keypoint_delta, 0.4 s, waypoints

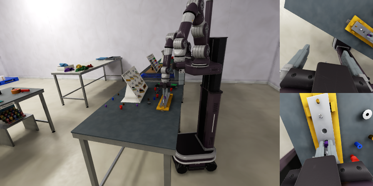R 189 503 1176, -4 99 -13, -95 0 31, 12. L 231 280 893, 0 100 0, -3 0 100, 94. Base. Camera 569, -3 36 93, 100 7 0

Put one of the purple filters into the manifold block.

R501502501489499504512499497 L501500500499500500499500500 B500500500
